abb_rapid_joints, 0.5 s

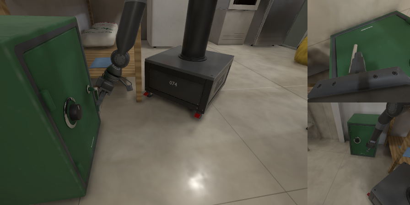R joints 5 118 -8 41 50 -11 -5, 686 -141 225, 46 -26 -85, 68 71 16, 0. Camera 980 365 605, -67 -47 -57, -59 81 3
MoveAbsJ [4.8,117.8,-8.1,40.7,50.4,-10.8,-4.9], vmax, fine, tool0;
g_MoveTo 0.0;

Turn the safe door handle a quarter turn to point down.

MoveAbsJ [9.1,115.3,-4.3,47.2,40.2,-15.7,-1.0], vmax, fine, tool0;
g_MoveTo 0.1;
